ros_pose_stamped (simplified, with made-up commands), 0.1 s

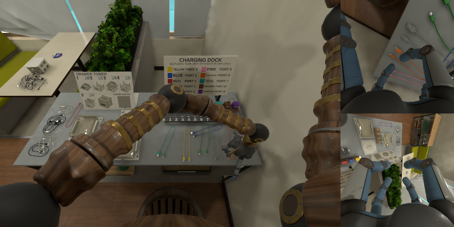R 624 54 810, 0 71 -71, 71 50 50, 56, tips 0 -38 179, 38 0 179, 0 38 179, -38 0 179. L 387 -388 72, 0 0 -100, 28 96 0, 24, tips 0 22 163, 144 0 160, 0 -22 163, -146 0 157. Base. Head 0 54. Camera 111 -4 883, 58 0 -81, 0 -100 0
right_pose: {position: {x: 0.6237, y: 0.0539, z: 0.8101}, orientation: {x: -0.356, y: -0.853, z: -0.354, w: 0.146}}
right_gripper: {position: 0.0559}
right_thumb: {thumb_x: 0.0000, thumb_y: -0.0379, thumb_z: 0.1791}
right_index: {index_x: 0.0381, index_y: 0.0002, index_z: 0.1786}
right_middle: {middle_x: -0.0003, middle_y: 0.0376, middle_z: 0.1788}
right_ring: {ring_x: -0.0379, ring_y: -0.0001, ring_z: 0.1787}
left_pose: {position: {x: 0.3869, y: -0.3882, z: 0.0725}, orientation: {x: -0.140, y: -0.990, z: 0.001, w: 0.000}}
left_gripper: {position: 0.0241}
left_thumb: {thumb_x: 0.0000, thumb_y: 0.0218, thumb_z: 0.1628}
left_index: {index_x: 0.1437, index_y: -0.0001, index_z: 0.1597}
left_middle: {middle_x: 0.0002, middle_y: -0.0219, middle_z: 0.1627}
left_ring: {ring_x: -0.1461, ring_y: 0.0000, ring_z: 0.1573}
base: {forward: 0.0000, left: 0.0000, turn_left: 0.000}
head: {pan: -0.002, tilt: 0.942}

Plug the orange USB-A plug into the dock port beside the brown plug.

right_pose: {position: {x: 0.6238, y: 0.0542, z: 0.8100}, orientation: {x: -0.356, y: -0.853, z: -0.354, w: 0.146}}
right_gripper: {position: 0.0564}
right_thumb: {thumb_x: 0.0000, thumb_y: -0.0380, thumb_z: 0.1791}
right_index: {index_x: 0.0382, index_y: 0.0003, index_z: 0.1786}
right_middle: {middle_x: -0.0003, middle_y: 0.0377, middle_z: 0.1787}
right_ring: {ring_x: -0.0377, ring_y: 0.0000, ring_z: 0.1786}
left_pose: {position: {x: 0.3855, y: -0.3878, z: 0.0620}, orientation: {x: -0.140, y: -0.990, z: 0.001, w: 0.000}}
left_gripper: {position: 0.0240}
left_thumb: {thumb_x: 0.0000, thumb_y: 0.0218, thumb_z: 0.1629}
left_index: {index_x: 0.1476, index_y: -0.0001, index_z: 0.1567}
left_middle: {middle_x: 0.0002, middle_y: -0.0221, middle_z: 0.1628}
left_ring: {ring_x: -0.1451, ring_y: 0.0000, ring_z: 0.1574}
base: {forward: 0.0000, left: -0.0001, turn_left: 0.000}
head: {pan: -0.001, tilt: 0.943}
